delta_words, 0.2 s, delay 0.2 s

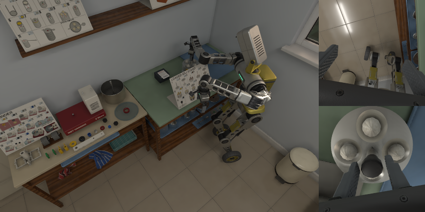R 286 1162 1589, 0 100 0, 45 0 89, 44. L 249 989 843, 0 100 0, -12 0 99, 110. Base. Camera 2154, -2 76 64, 100 3 0

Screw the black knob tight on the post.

R right 1 near 1 ccw 51 L right 0 B500500500
